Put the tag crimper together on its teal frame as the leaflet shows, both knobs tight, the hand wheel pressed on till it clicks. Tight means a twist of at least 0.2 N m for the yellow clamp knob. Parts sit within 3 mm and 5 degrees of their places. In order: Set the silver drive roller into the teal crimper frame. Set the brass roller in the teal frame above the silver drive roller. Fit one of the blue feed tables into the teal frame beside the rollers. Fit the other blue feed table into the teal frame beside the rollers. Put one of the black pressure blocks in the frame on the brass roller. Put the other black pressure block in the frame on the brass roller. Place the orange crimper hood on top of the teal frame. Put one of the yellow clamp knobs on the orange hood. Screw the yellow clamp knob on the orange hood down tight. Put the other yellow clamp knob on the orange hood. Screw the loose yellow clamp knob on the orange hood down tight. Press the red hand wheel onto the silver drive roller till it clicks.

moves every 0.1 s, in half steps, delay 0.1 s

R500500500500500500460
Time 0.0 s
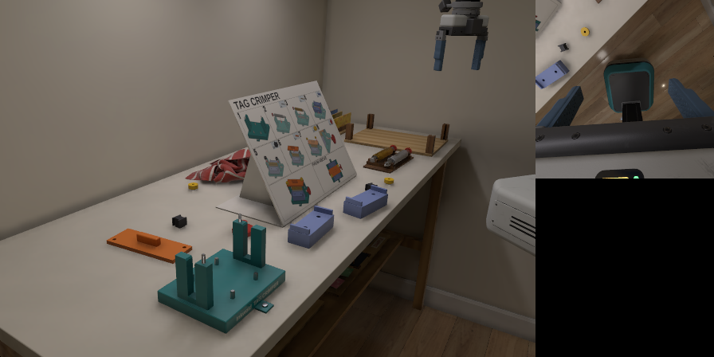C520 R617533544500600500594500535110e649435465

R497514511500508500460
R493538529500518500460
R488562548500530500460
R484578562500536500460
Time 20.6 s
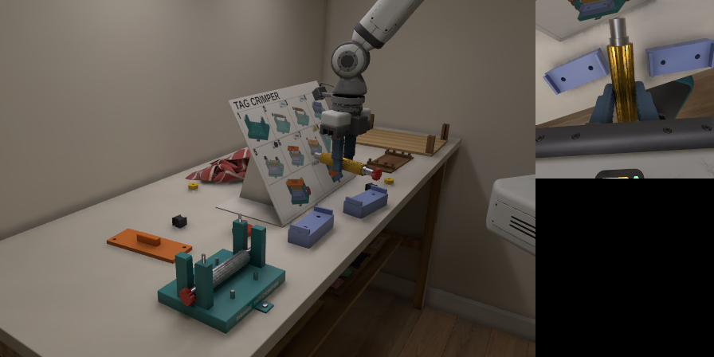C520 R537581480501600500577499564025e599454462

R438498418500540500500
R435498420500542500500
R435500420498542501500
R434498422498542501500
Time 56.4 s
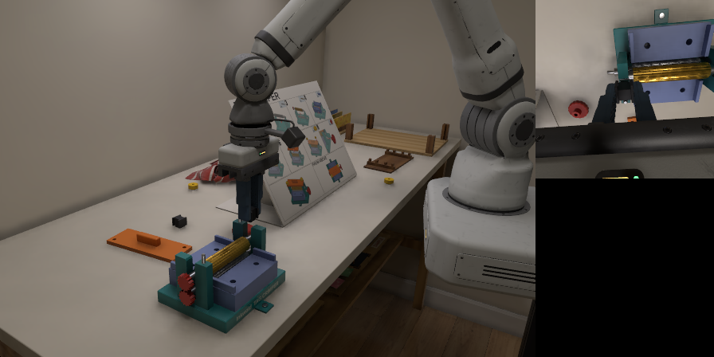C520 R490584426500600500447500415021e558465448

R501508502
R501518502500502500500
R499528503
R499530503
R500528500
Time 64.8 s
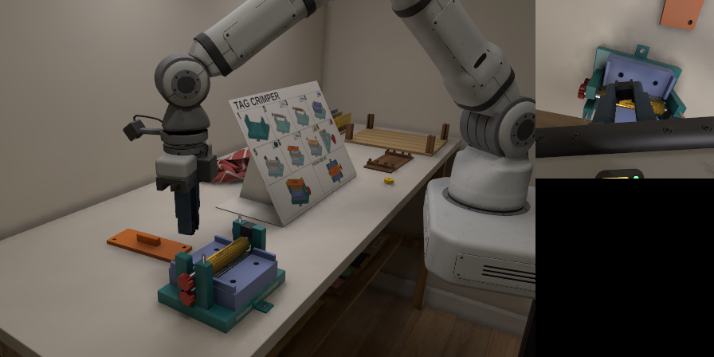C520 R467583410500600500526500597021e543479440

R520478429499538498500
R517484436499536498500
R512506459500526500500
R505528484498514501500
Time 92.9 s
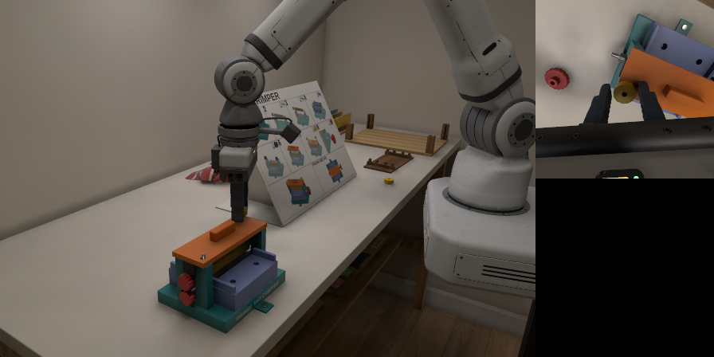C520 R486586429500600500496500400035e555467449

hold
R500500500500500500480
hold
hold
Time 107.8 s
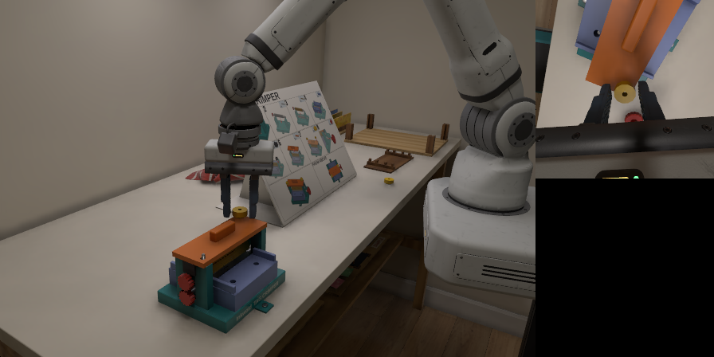C520 R486585429500600500400500495034e555467449

R500500500500380500500
R500500500500380500500
R500500500500382500500
R500500500500382500500
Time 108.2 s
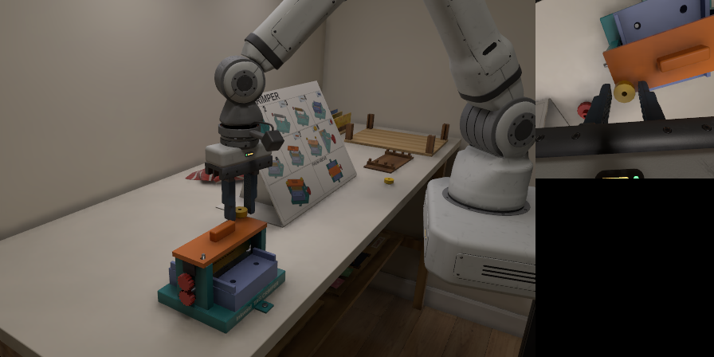C520 R486585429500600500436500423034e555467449

R500500500500388500500
R500500500500426500500
hold
hold
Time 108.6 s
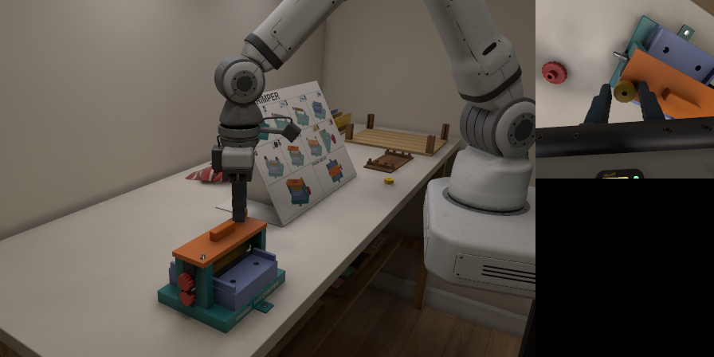C520 R486585429500600500503500400034e555467449

R500500500500500500480
hold
hold
R502498499
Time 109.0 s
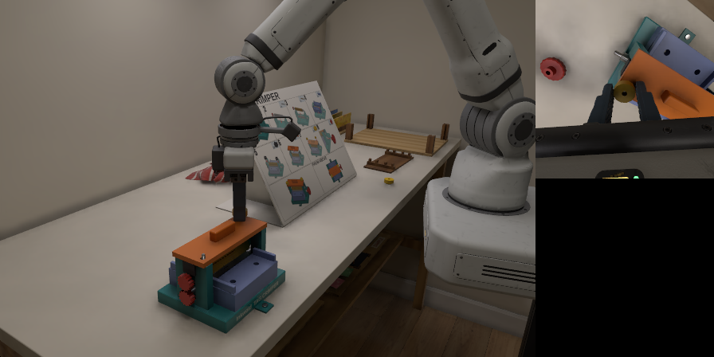C520 R486586429500600501505501400027e555467449

hold
hold
R502498499500546500500
R502498499500592500500
R502498499500618500500
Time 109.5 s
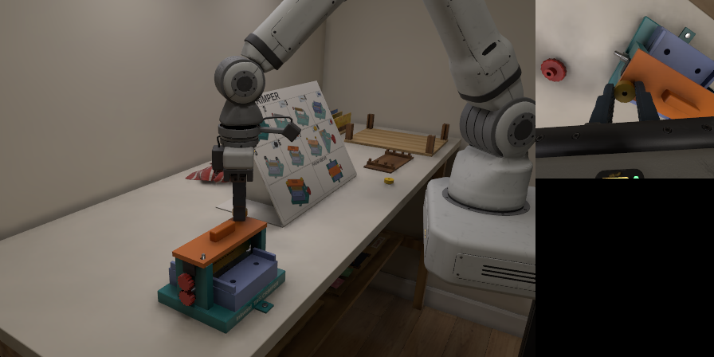C520 R486586429500600501495501400026e555467449

R502498499500620500500
R502498499500620500500
R502498499500620500500
R502498499500620500500
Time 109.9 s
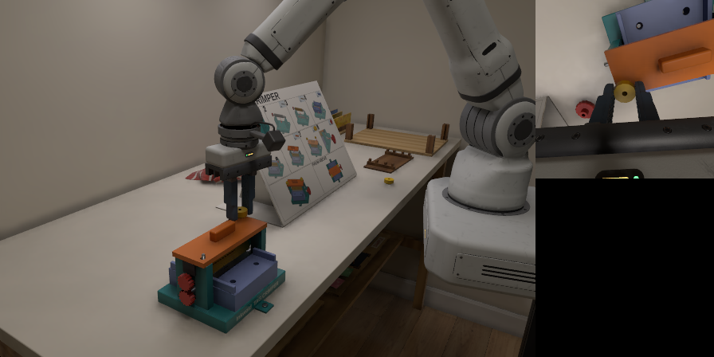C520 R486586429500600500424500435026e555467449

R502498499500622500500
R502498499500622500500
R502498499500620500500
R500498500500620500500
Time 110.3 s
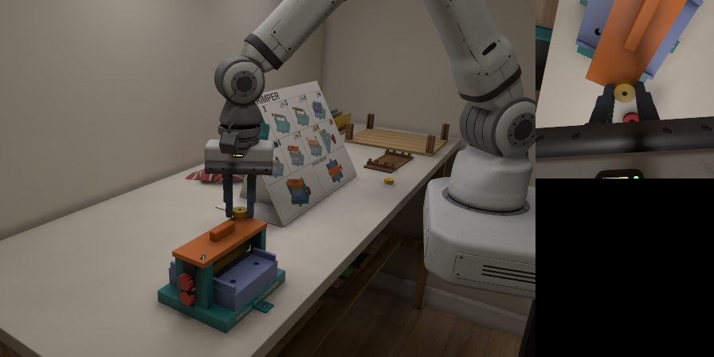C520 R486586429500600500401500512026e555467449

R500498500500620500500
R500498500500620500500
R500498500500620500500
R500498500500620500500
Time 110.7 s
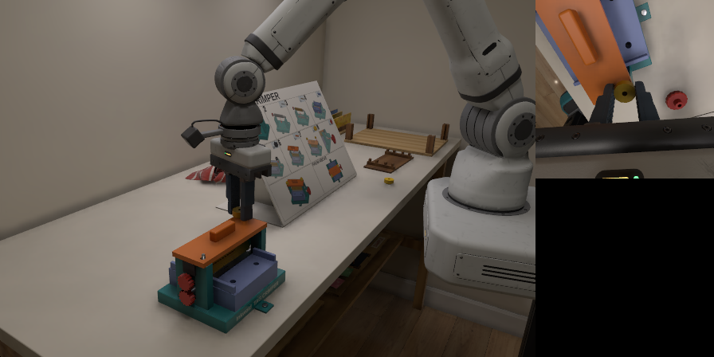C520 R486586429500600500442500581026e555467449

R500498500500618500500
R500498500500618500500
R500498500500618500500
R500498500500620500500
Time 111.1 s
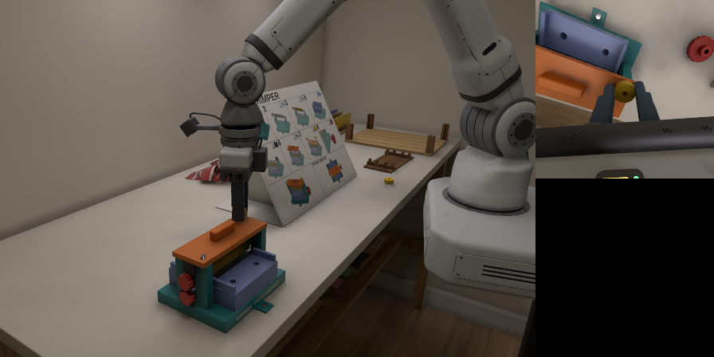C520 R486586429500600500521500598026e555467449

R500498500500620500500
R500498500500620500500
R500498500500618500500
R500498500500618500500
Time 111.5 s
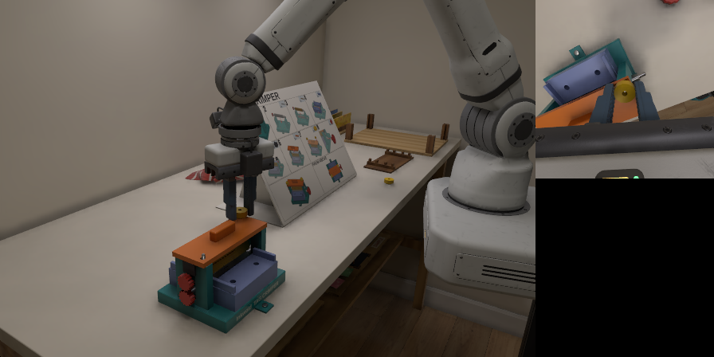C520 R486586429500600500586500551026e555467449

R500498500500618500500
R500498500500620500500
R500498500500620500500
R500498500500620500500
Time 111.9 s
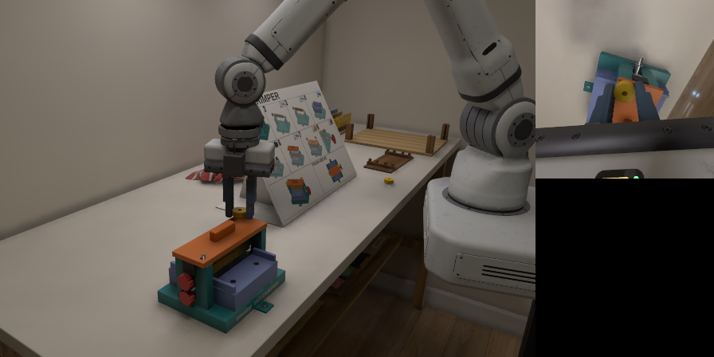C520 R486586429500600500596500471026e555467449

R500496500500612500500
R500496500500572500500
R502496499500530500500
hold
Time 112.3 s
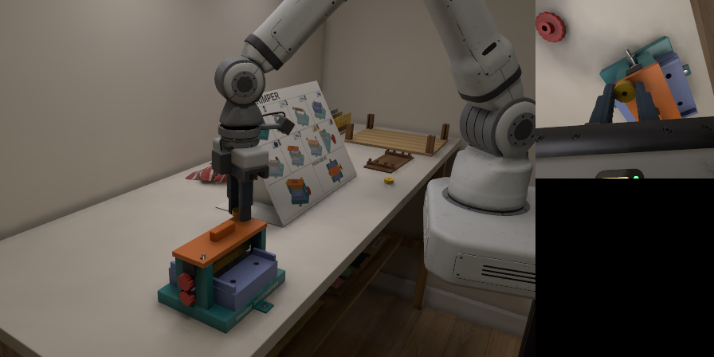C520 R486586429500600501553501415026e555467449

hold
R502496499500500500510
R502496499500500500509
hold
hold
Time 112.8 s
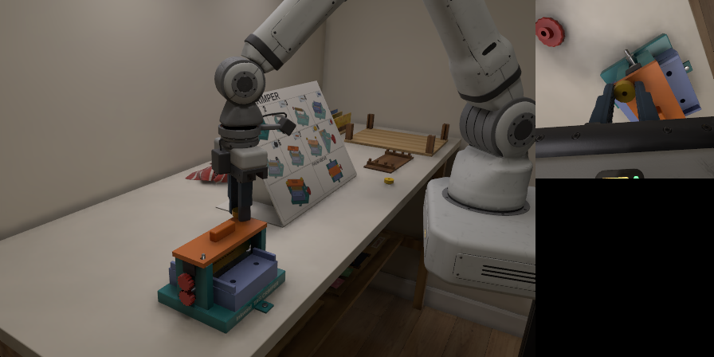C520 R486586429500600501551501414028e555467449

R501500502500492500500
R501502502500456500500
R500500500500414500500
R500500500500390500500
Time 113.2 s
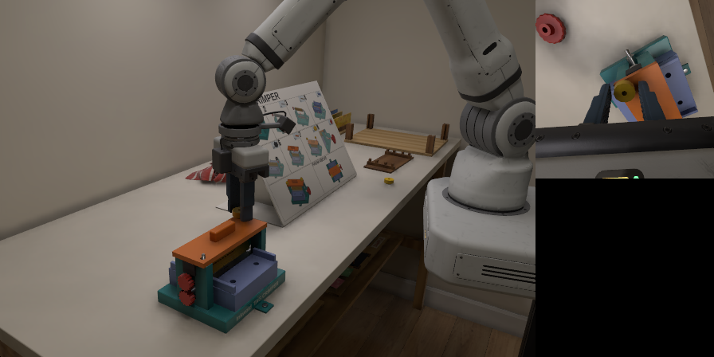C520 R486585429500600500560501420035e555467449

R500500500500386500500
R500500500500386500500
R500500500502386499500
R500500500502386499500
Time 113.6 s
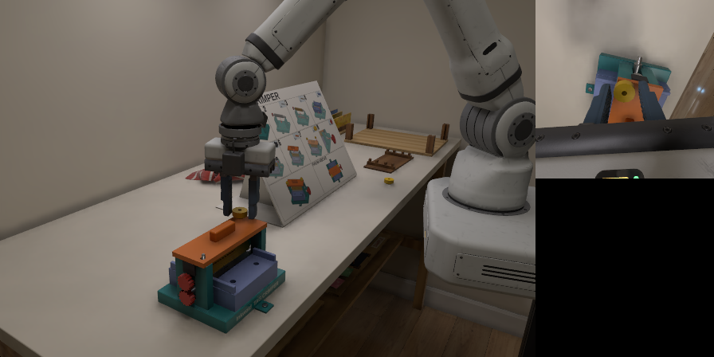C520 R486585429500600500599500485035e555467449

R500500500500384500500
R500498500499384498500
R500498500500386500500
R500500500500386500500
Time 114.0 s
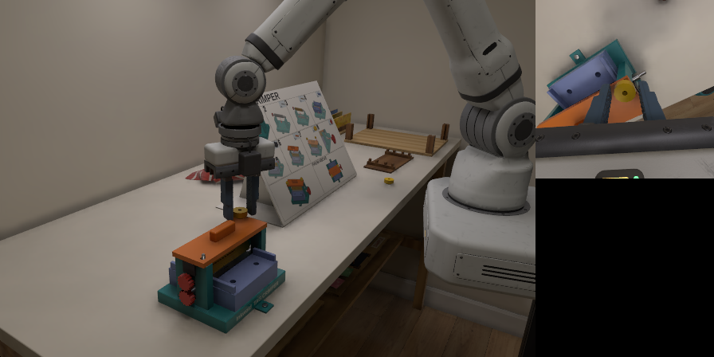C520 R486585429500600500579500561035e555467449

R501500502500386500500
R501500502500384500500
R500500500500384500500
R502500499502386499500
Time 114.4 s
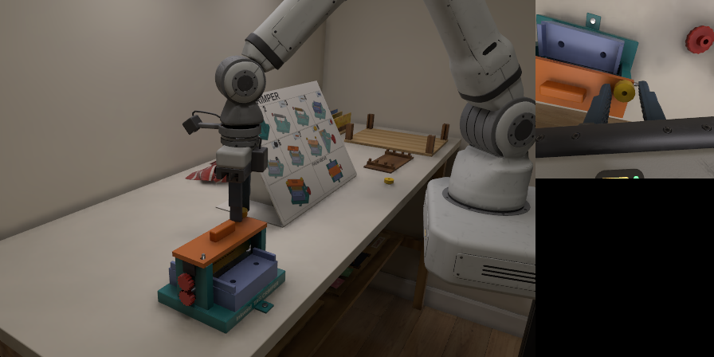C520 R486585429500600500512500599035e555467449

R500500500502386499500
R500500500500386500500
R500498500500392500500
R500498500500430500500
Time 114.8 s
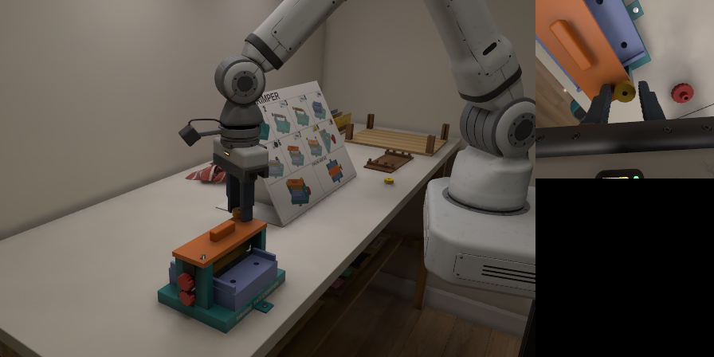C520 R486586429500600501437499578035e555467449

R500500500500470500500
R500500500
R500500500500500500479
hold
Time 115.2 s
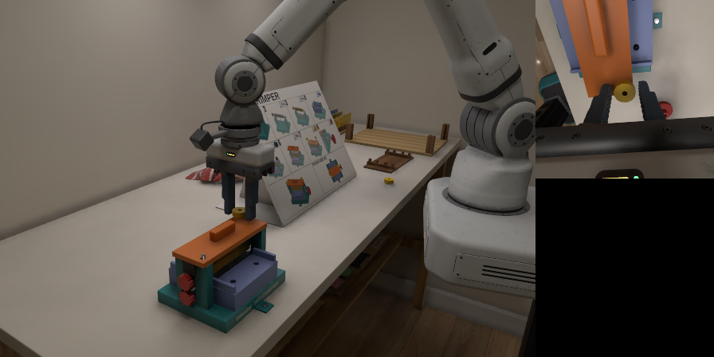C520 R486585429500600500416500554035e555467449

hold
hold
hold
hold
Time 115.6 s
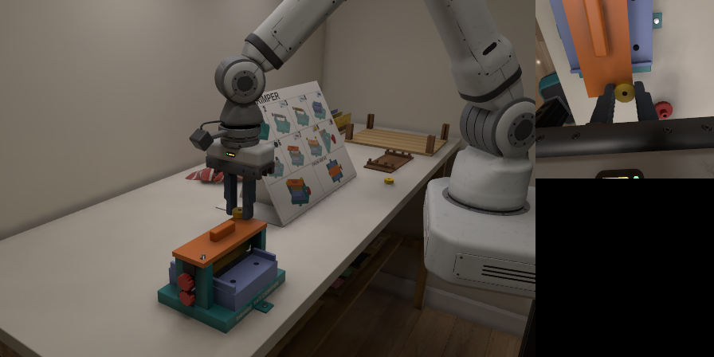C520 R486585429500600500416500555024e555467449

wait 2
R500500500500544500500
R500500500500586500500
R500500500500610500500
R500500500500610500500
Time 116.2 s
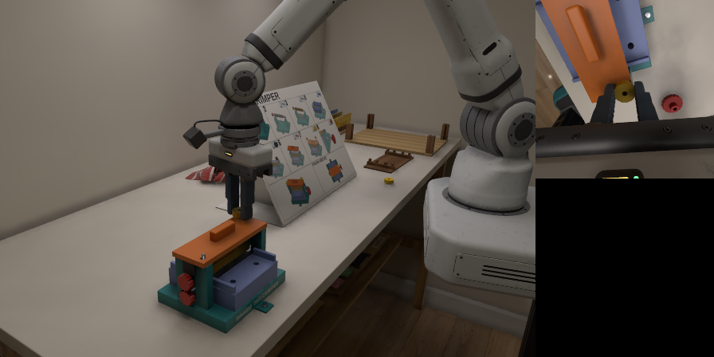C520 R486585429500600500435500576024e555467449

R502498499500612500500
R502498499500612500500
R502498499500612500500
R502498499500612500500
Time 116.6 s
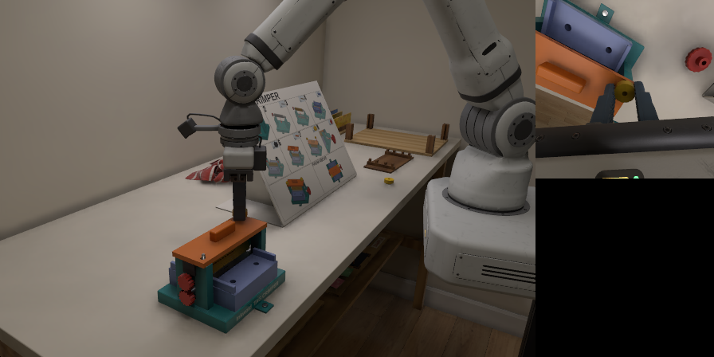C520 R486585429500600501506499600024e555467449

R502498499500612500500
R502498499500610500500
R502498499500610500500
R502498499500612500500
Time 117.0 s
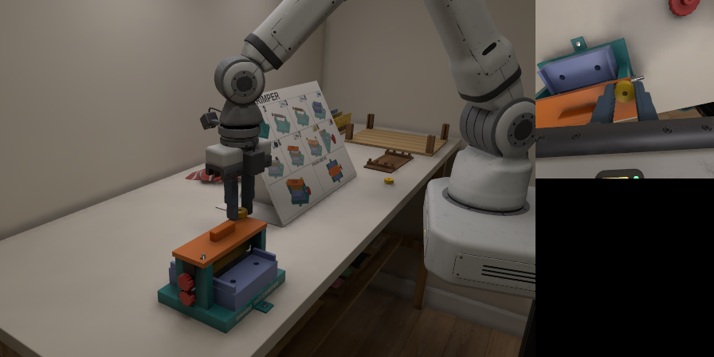C520 R486586429500600501574500567024e555467449

R502498499500612500500
R502498499500612500500
R502498499501612502500
R500498500501606502500
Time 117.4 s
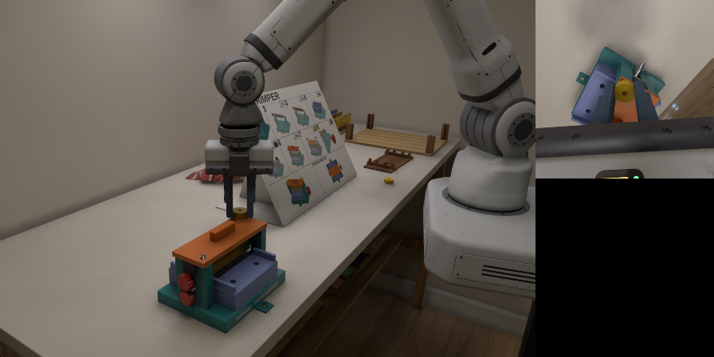C520 R486586429500600500600500497024e555467449

R500498500500572500500
hold
hold
R500498500500506500500
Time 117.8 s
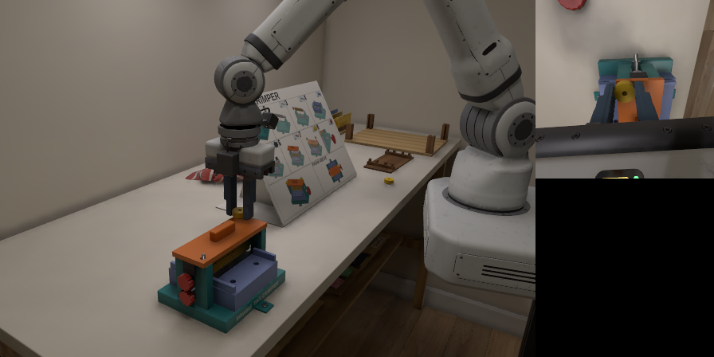C520 R486586429500600501587500451024e555467449

hold
hold
R500498500500504500510
hold
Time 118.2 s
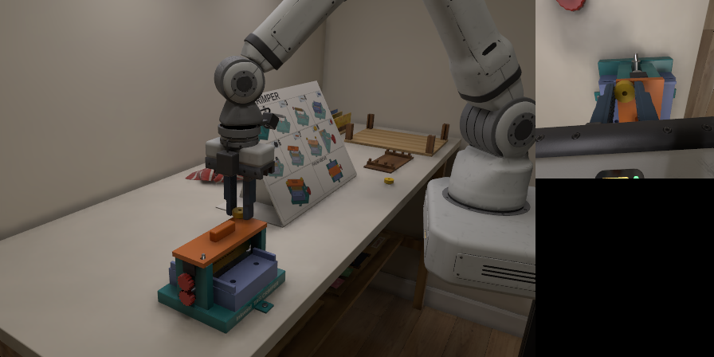C520 R486586429500600501587500450024e555467449

hold
hold
R505488504500498500500
R512466514500492500500
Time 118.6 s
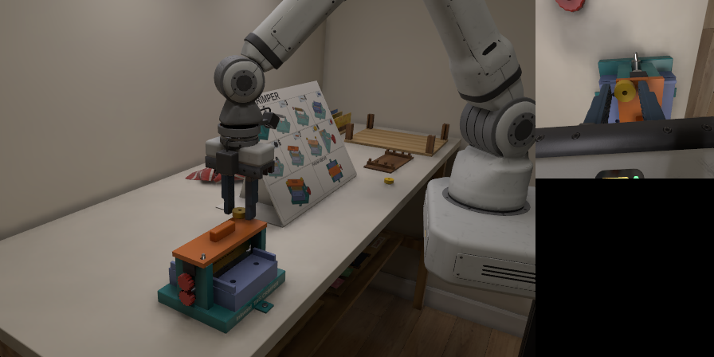C520 R486585429500600501586500449034e555467449

R527460533500482500510
R546476554500472500500
R559500568500464500500
R562508573500460500500
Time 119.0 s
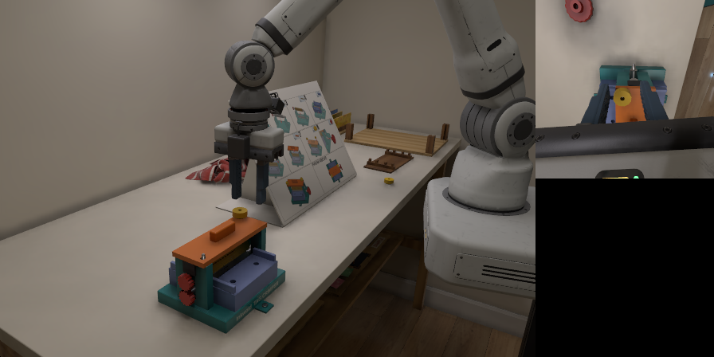C520 R491580435500600501591500459043e561462453

R562510573500460500500
R559510573500460500500
R559512573500460500500
R561512572502460499500
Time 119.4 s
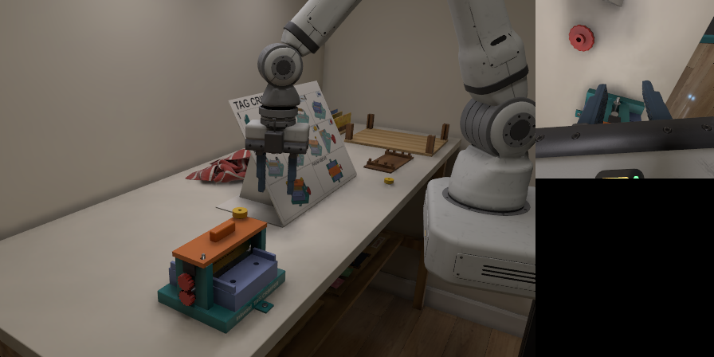C520 R503582450500600500599500486044e570457459

R562512573502460499500
R562510573502460499500
R560510574500460500500
R561510572500460500500
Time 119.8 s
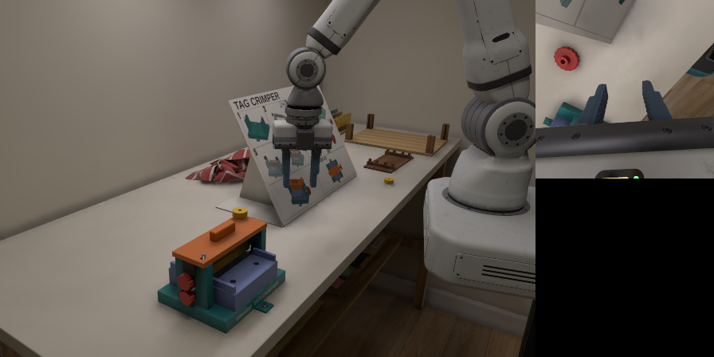C520 R515584465500600500599500514044e577454465

R561512572502460499500
R559510573502460499500
R559510573502460499500
R560510574500460500500
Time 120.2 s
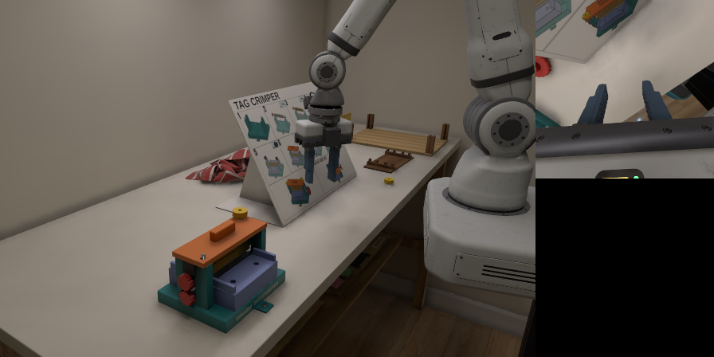C520 R528586479500600500591500541044e583453470

R562512573502460499500
R562512573502460499500
R561510572502460499500
R559510573502460499500
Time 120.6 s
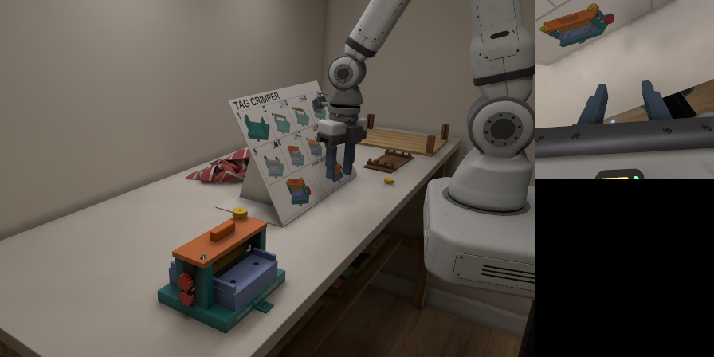C520 R540588494500600500577500564044e588452475

R560510574502460499500
R560512574502460499500
R560510574502460499500
R560510574502460499500
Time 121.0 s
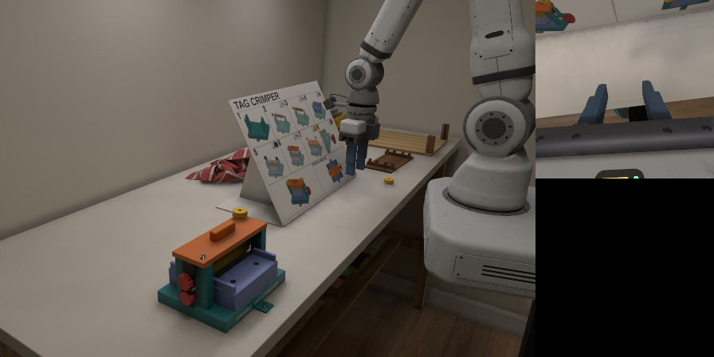C520 R552591509500600500556500583044e591452480

R560510574502460499500
R560512574502460499500
R560512574502460499500
R558510575502460499500
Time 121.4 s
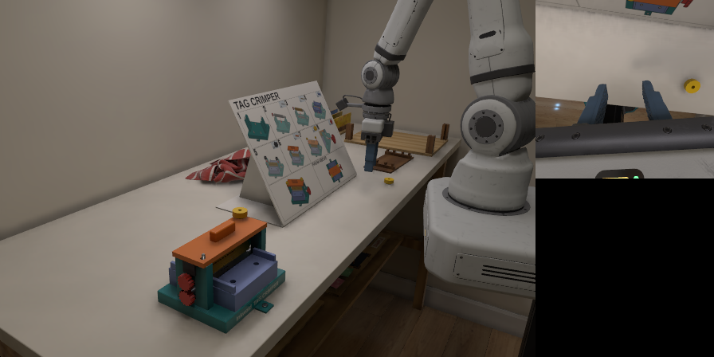C520 R564593523500600500531500595044e593453487

R559510577502460499500
R561512576502460499500
R555518570501460497500
R547526559501460497500
